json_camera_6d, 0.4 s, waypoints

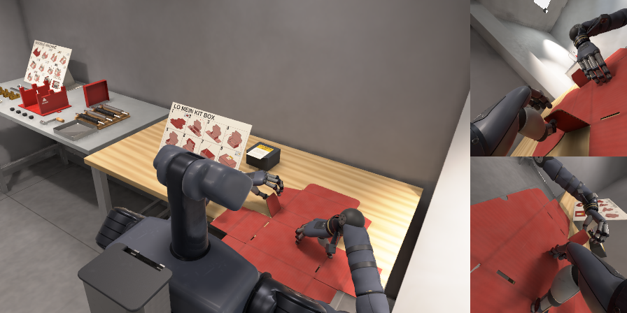R 263 307 1251, 11 74 67, -82 -31 47, 96, tips 16 -11 122, 21 104 124, 4 104 126, -12 107 122, -28 104 102. L 144 148 1411, 70 63 34, -69 49 53, 29, tips 16 -32 122, 20 -72 125, 4 -81 125, -12 -86 122, -27 -84 111. Base. Camera 1696, 2 -87 -50
{"right": {"position": [0.263, 0.307, 1.251], "rotation": [-0.556, 0.598, -0.577, -0.824, -0.309, 0.474], "gripper": 0.096, "thumb": [0.016, -0.011, 0.122], "index": [0.021, 0.104, 0.124], "middle": [0.004, 0.104, 0.126], "ring": [-0.012, 0.107, 0.122], "little": [-0.028, 0.104, 0.102]}, "left": {"position": [0.144, 0.148, 1.411], "rotation": [-0.164, 0.607, -0.778, -0.693, 0.490, 0.528], "gripper": 0.029, "thumb": [0.016, -0.032, 0.122], "index": [0.020, -0.072, 0.125], "middle": [0.004, -0.081, 0.125], "ring": [-0.012, -0.086, 0.122], "little": [-0.027, -0.084, 0.111]}, "base": [0.000, 0.000, 0.000]}

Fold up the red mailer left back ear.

{"right": {"position": [0.265, 0.314, 1.254], "rotation": [-0.557, 0.592, -0.582, -0.823, -0.298, 0.484], "gripper": 0.086, "thumb": [0.018, -0.007, 0.124], "index": [0.021, 0.091, 0.127], "middle": [0.005, 0.106, 0.125], "ring": [-0.012, 0.107, 0.122], "little": [-0.028, 0.105, 0.102]}, "left": {"position": [0.172, 0.141, 1.386], "rotation": [-0.163, 0.607, -0.778, -0.692, 0.491, 0.529], "gripper": 0.079, "thumb": [0.015, 0.006, 0.122], "index": [0.021, -0.087, 0.125], "middle": [0.004, -0.088, 0.125], "ring": [-0.012, -0.088, 0.122], "little": [-0.027, -0.090, 0.109]}, "base": [0.000, 0.000, 0.000]}
